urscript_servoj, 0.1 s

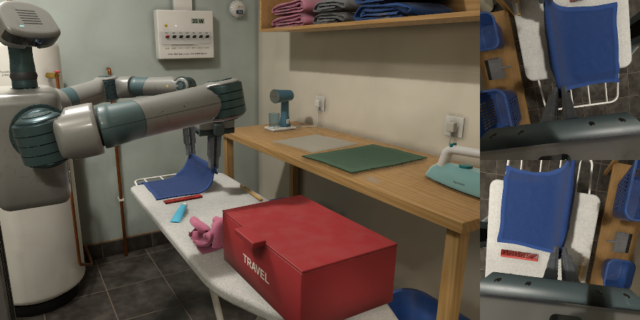R joints 99 9 -96 85 -78 79 -15, 615 76 970, -1 13 -99, 100 0 -1, 8. L joints 98 52 -94 99 -79 86 -44, 615 300 970, -1 -14 -99, -100 1 1, 9. Torso joints 663. Base. Camera 38 -1261 1369, 44 86 -25, 89 -46 -2
servoj([1.7300, 0.1616, -1.6685, 1.4808, -1.3659, 1.3841, -0.2645]) # right
rq_move(239) # right
servoj([1.7106, 0.9059, -1.6372, 1.7214, -1.3815, 1.5051, -0.7634]) # left
rq_move(237) # left
set_torso([0.663])
set_base([0.000, 0.000, 0.0000])

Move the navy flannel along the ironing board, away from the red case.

servoj([1.6873, 0.1447, -1.6881, 1.4063, -1.3952, 1.3628, -0.3223]) # right
rq_move(240) # right
servoj([1.6813, 0.8716, -1.6744, 1.6497, -1.4039, 1.4523, -0.8084]) # left
rq_move(240) # left
set_torso([0.660])
set_base([0.000, 0.000, -0.0003])
